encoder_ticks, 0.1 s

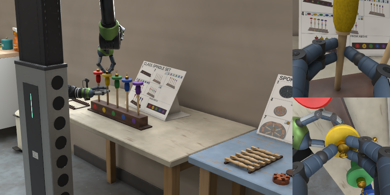R joints -42 21 76 37 -110 76, 407 152 262, 3 -1 -100, 91 -42 3, 10, tips 0 -14 144, 12 14 146, -12 13 146. L joints 30 -8 44 89 -91 -53, 403 153 145, 93 -37 0, -37 -93 0, 7, tips 0 12 145, 12 -12 146, -12 -12 145. Torso joints 837. Base. Camera -1139 -1610 740, 70 66 -26, 68 -73 0
1571,2288,2915,2473,799,2912,10,0,-14,144,12,14,146,-12,13,146,2385,1960,2554,3061,1015,1439,7,0,12,145,12,-12,146,-12,-12,145,837,0,0,2048

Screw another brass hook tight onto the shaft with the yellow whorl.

1578,2242,2983,2488,942,3135,0,0,-5,140,12,6,143,-12,6,143,2323,1920,2589,3170,1094,1431,0,0,1,140,12,-3,143,-12,-1,141,837,0,0,2048
